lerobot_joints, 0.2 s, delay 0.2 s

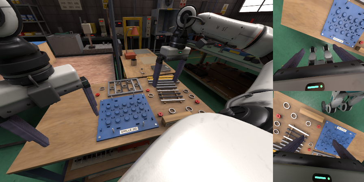R joints 29 105 -9 113 -66 100 -143, 318 -437 1084, 4 8 -100, 27 96 9, 128. L joints 114 10 -87 94 114 -95 86, 372 -22 1093, 0 0 -100, 0 -100 0, 128. Torso joints 364. Base. Head -43 39. Camera 132 -58 1344, 57 -53 -63, -68 -73 0
{"right_j1.pos": 29.4, "right_j2.pos": 104.9, "right_j3.pos": -9.4, "right_j4.pos": 112.8, "right_j5.pos": -65.6, "right_j6.pos": 99.7, "right_j7.pos": -143.2, "right_grip.pos": 100, "left_j1.pos": 114.1, "left_j2.pos": 9.7, "left_j3.pos": -86.8, "left_j4.pos": 93.6, "left_j5.pos": 114.2, "left_j6.pos": -95.4, "left_j7.pos": 85.7, "left_grip.pos": 100, "t1.pos": 364.2, "forward.pos": 0.0, "left.pos": 0.0, "turn_left.pos": 0.0, "pan.pos": -43.2, "tilt.pos": 39.2}

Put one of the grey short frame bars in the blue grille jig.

{"right_j1.pos": 42.3, "right_j2.pos": 99.8, "right_j3.pos": -25.1, "right_j4.pos": 103.0, "right_j5.pos": -69.3, "right_j6.pos": 99.2, "right_j7.pos": -131.3, "right_grip.pos": 100, "left_j1.pos": 114.1, "left_j2.pos": 9.7, "left_j3.pos": -86.8, "left_j4.pos": 93.6, "left_j5.pos": 114.2, "left_j6.pos": -95.4, "left_j7.pos": 85.7, "left_grip.pos": 100, "t1.pos": 364.0, "forward.pos": 0.0, "left.pos": 0.0, "turn_left.pos": 0.0, "pan.pos": -43.2, "tilt.pos": 39.2}
